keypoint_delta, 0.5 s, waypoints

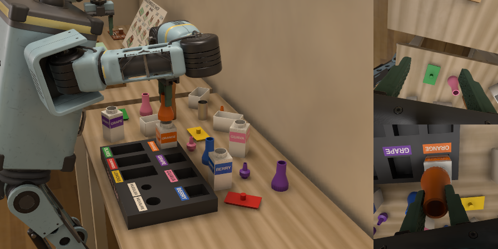R -71 625 1488, 1 100 0, -48 0 88, 28. L -347 537 1981, 0 100 0, 95 0 32, 71. Base. Camera 829, 0 43 90, 100 1 0

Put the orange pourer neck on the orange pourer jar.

R501507505496501506500500499 L500500500 B500500500
